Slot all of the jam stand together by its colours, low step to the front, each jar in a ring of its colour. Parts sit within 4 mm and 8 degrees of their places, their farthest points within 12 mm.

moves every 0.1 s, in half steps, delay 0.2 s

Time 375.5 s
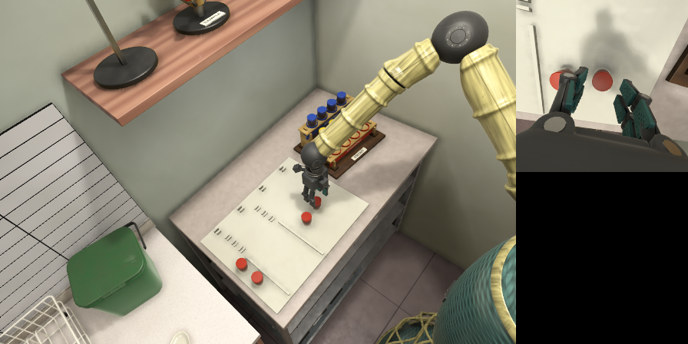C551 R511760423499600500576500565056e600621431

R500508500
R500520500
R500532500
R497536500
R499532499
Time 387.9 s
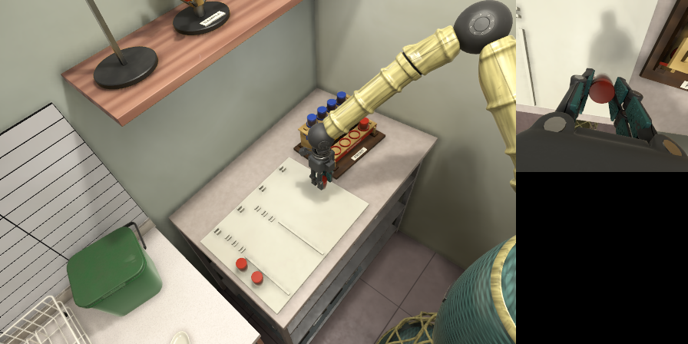C551 R520750436499600500576501565036e615619436

R558484591e570514523
R559484589e567516520
R559484589e566518519
R560484591e563518516
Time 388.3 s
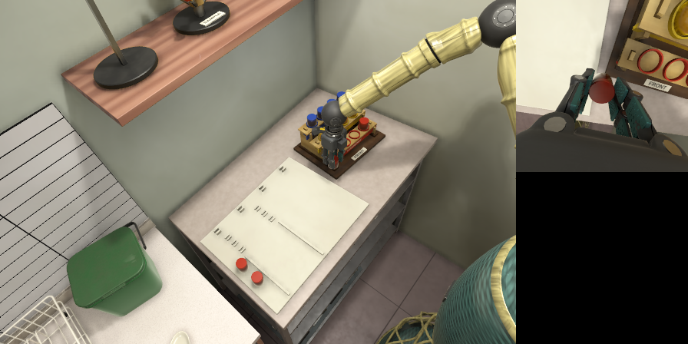C551 R533747457499600500576501565036e632622442

R559482592e560520516
R558484591e554522516
R558490588e547524514
R555498585e542526513
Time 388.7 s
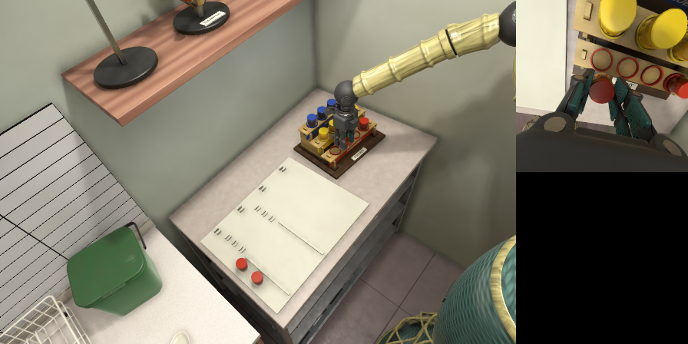C551 R546744477499600500576501566036e647627447

R545512570e529526514
R531526550
R516530523
R504524504
